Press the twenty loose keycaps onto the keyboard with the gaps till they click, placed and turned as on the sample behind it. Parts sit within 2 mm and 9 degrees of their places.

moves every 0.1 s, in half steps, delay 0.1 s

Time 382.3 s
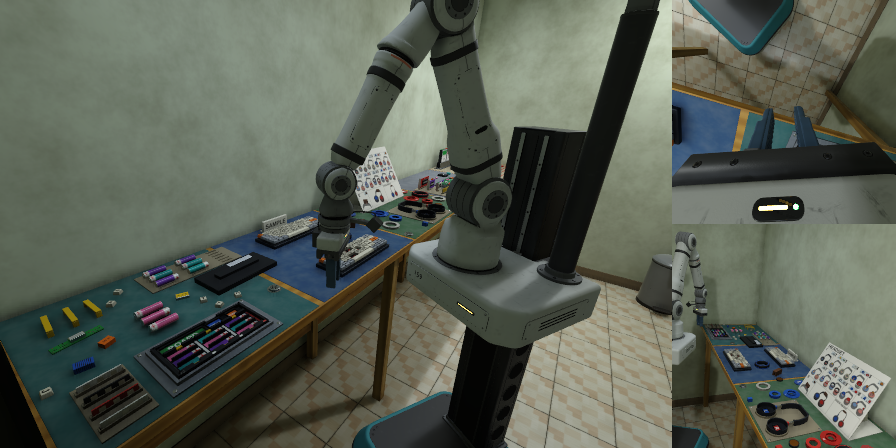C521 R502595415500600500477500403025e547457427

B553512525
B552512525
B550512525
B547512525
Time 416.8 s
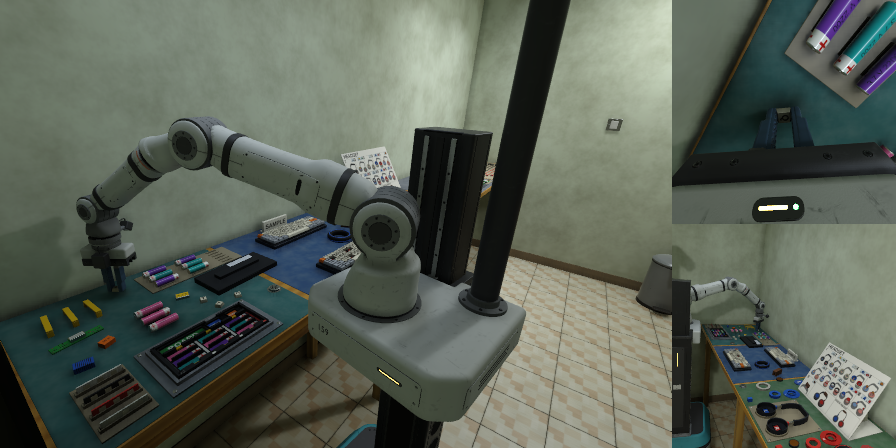C521 R357623447500600500600500507017e435520422

R584440531500470500500
R608472538499458498500
R620494543499448498500
R622498542500440500500
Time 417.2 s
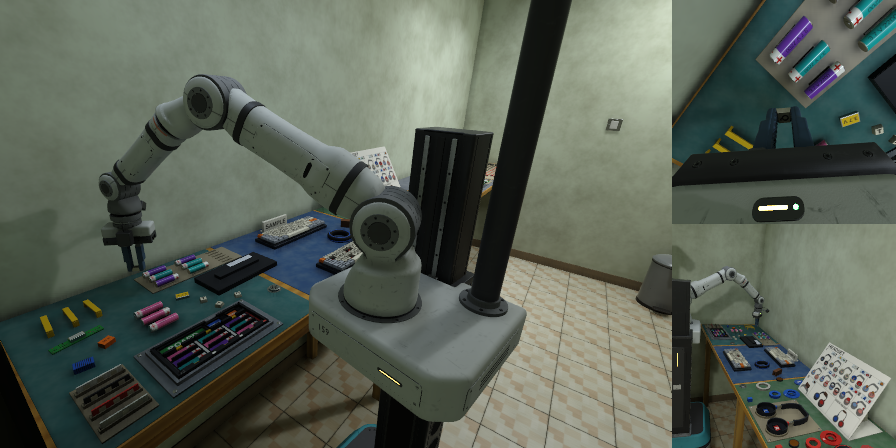C521 R373611452500600500596500527017e445500424

R622500544500436500500
R622498544500436500500
R620500543499436498500
R622500542501436497500
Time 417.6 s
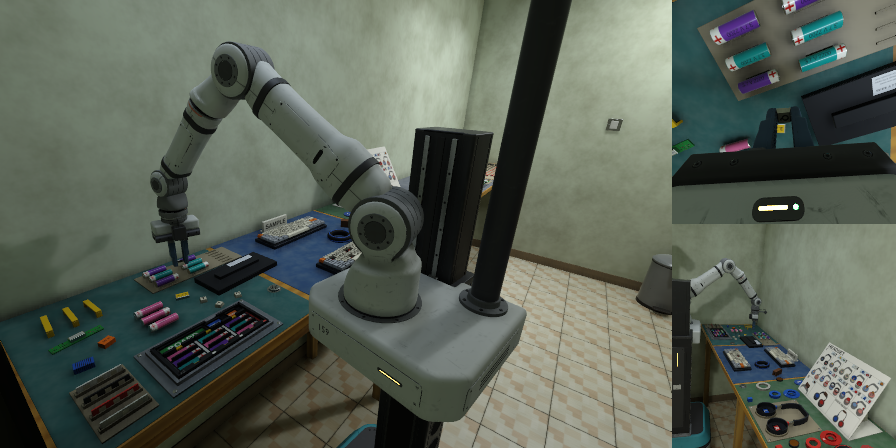C521 R396611460499600500578501562017e457486430

R622500542502436499500
R622500542500438500500
R620500543500438500500
R620500543500436500500
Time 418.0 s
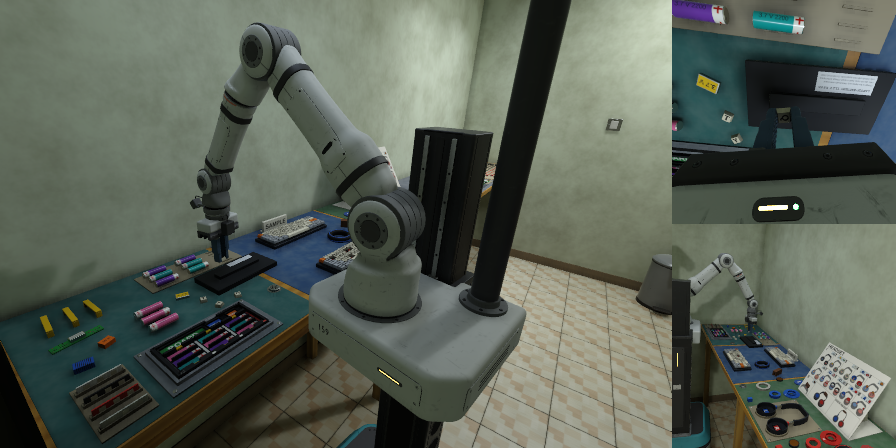C521 R425611469499600500537500593017e470478436

R622498542502436499500
R622498544502436499500
R620500543500436500500
R620500543499436498500
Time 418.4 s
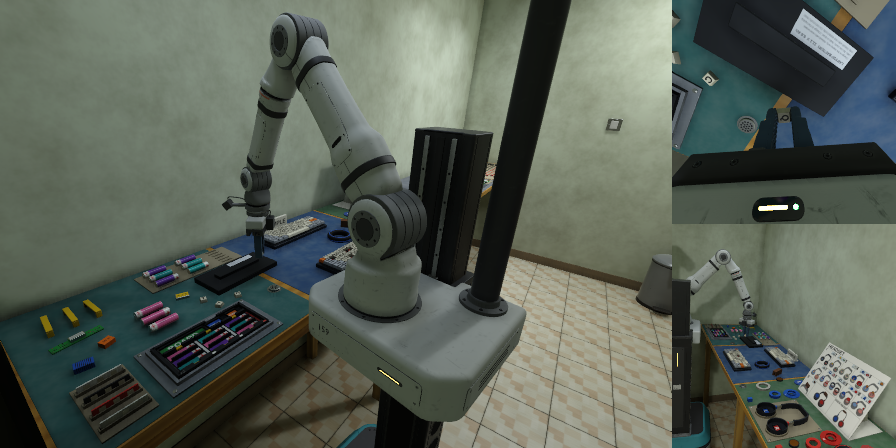C521 R448611477499600500497500600017e483473442

R620500543501436497500
R622500542502436499500
R621500545500440500500
R618502544500446500500
